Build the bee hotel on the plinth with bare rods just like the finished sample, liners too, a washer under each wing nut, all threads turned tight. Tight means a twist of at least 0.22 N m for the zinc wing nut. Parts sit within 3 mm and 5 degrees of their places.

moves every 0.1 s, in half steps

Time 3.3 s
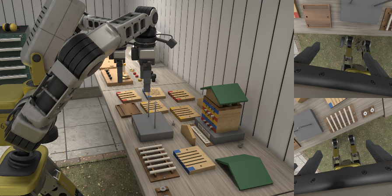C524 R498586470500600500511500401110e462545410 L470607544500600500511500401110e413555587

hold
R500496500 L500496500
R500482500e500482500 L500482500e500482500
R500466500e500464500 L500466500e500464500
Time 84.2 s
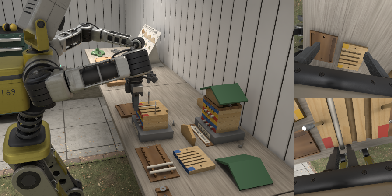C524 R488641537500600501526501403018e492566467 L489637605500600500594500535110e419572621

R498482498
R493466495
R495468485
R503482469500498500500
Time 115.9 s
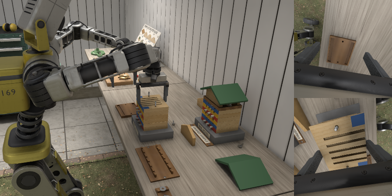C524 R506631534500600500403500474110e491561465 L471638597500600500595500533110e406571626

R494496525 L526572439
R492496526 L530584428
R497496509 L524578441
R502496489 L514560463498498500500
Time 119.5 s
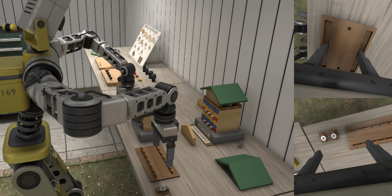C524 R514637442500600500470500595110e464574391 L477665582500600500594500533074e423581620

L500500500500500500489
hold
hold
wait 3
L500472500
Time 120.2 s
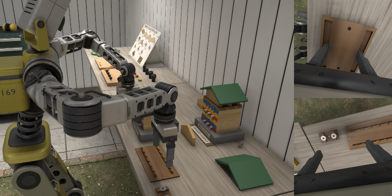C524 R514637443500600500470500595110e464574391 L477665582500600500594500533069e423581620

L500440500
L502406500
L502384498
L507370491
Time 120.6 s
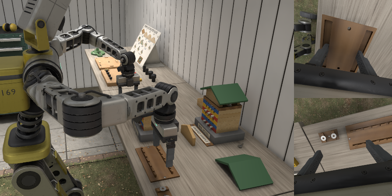C524 R514637443500600500470500595110e464574391 L477647582501600500594500533069e419573621

L513370480e502442487
L526380461500502502500e525442471
L538394441
L551424418500504500500
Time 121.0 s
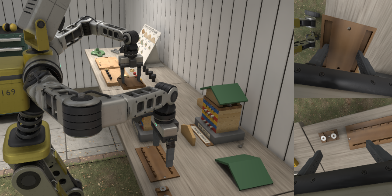C524 R514637443500600500470500595110e464574391 L482621574500600500595500532069e424562615

L562454400500506500500
L567484393
L568504391500504500500
L567516395500506498500e571504405
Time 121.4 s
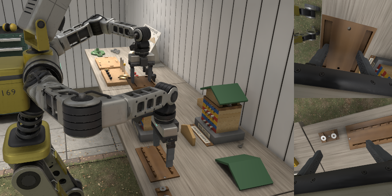C524 R514637442500600500470500595110e464574391 L496616551499600500596501529069e441559598

L560522402
L548524425500502498500
L532524450500502498500
L516514477
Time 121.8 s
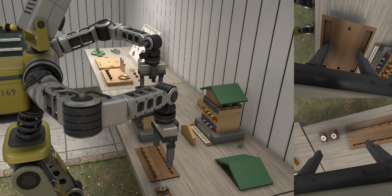C524 R514637442500600500470500595110e464574391 L506620535499600500596501526069e451562581

hold
L502500502
hold
hold
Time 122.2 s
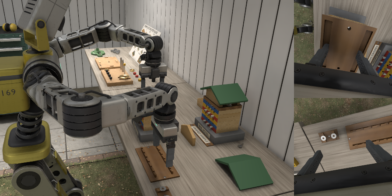C524 R514637443500600500470500595110e464574391 L507621534500600500597500526069e452562580

L500508500
L500516502
L500514502
hold
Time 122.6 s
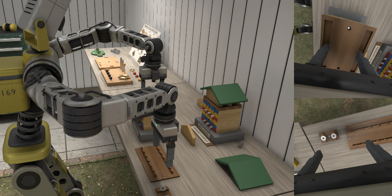C524 R514637443500600500470500595110e464574391 L507623534500600500597500526069e452564580

hold
L500512500
L500522500
L500524500
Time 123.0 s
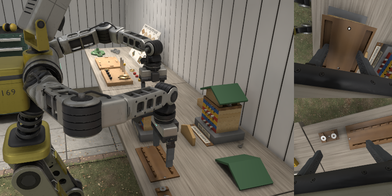C524 R514637442500600500470500595110e464574391 L507626534500600500597500526069e452565581

L500518500500500500510
L500510500500500500505
R500502500
hold
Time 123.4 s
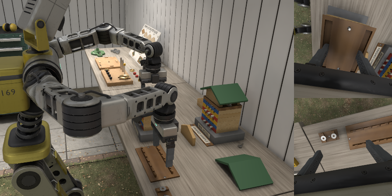C524 R513637442500600500470500595110e464574391 L507627534500600500597500526069e452566581

hold
hold
hold
hold
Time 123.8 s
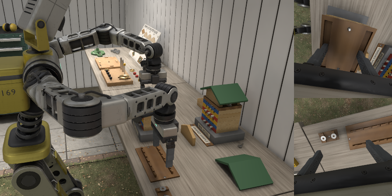C524 R513637443500600500470500595110e464574391 L507628534500600500596500526074e452566581

R502522489500500500477 L498482502
R504546477500500500460 L495466509
R504572463500500500460 L489466530500496500500
R503586459502500500462 L476480559500492500500
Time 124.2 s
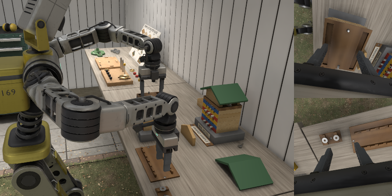C524 R514646438500600500470500595052e463577390 L506623537500600500596500527074e451563583

R502578467 L465484589500490500500
R501556482 L458484609500488500500
R501528492 L453484618500486500500e432484587
R500510498 L451484618500484502500
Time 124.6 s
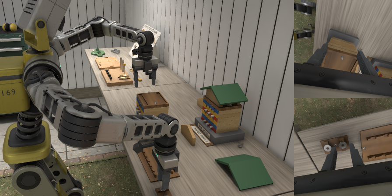C524 R514658433500600501470499595032e463579389 L498620555501600500594499534074e439560601

L451482618500486502500
L453484618500486502500
L453482618500486500500
L453482618500486500500
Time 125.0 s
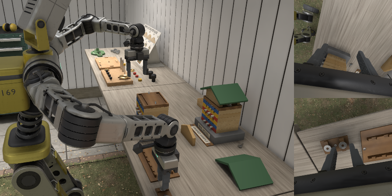C524 R514659433500600501470499595032e463579389 L487616584500600500589500545074e422561616

L455484615500486502500
L458486609500486502500e432506532
L466488585502490500500e449502521
L476490559502492500500
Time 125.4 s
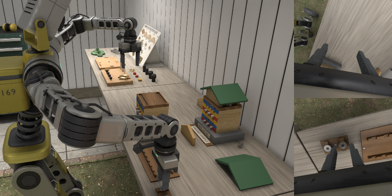C524 R514659433500600501470499595032e463579389 L478613606500600499584500554074e408563623

L489496528
L497500509
L500500500
hold
R500502500
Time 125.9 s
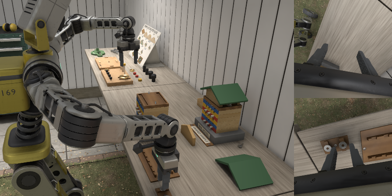C524 R514659433500600501470499595032e463579389 L476612610500600500583500555074e406563624

R502512500e504510499
R502524500e504514501
R500530498498502500500
R500524500
